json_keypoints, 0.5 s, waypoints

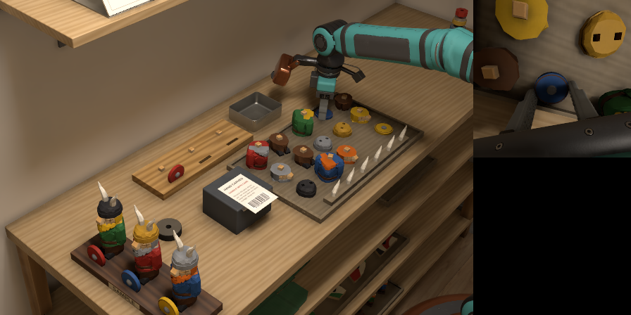R 710 -63 23, 0 0 -100, -59 81 0, 48. Base. Camera -241 1190 1043, 57 -55 -61, -68 -73 3
{"arm": {"points": [709.8, -63.5, 143.1, 730.0, -90.6, 23.0, 689.6, -35.6, 23.2]}, "base": [0.0, 0.0, 0.000]}

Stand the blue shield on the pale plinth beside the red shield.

{"arm": {"points": [713.7, -64.7, 172.2, 738.2, -89.2, 52.5, 703.5, -31.6, 52.5]}, "base": [0.0, -0.1, 0.000]}
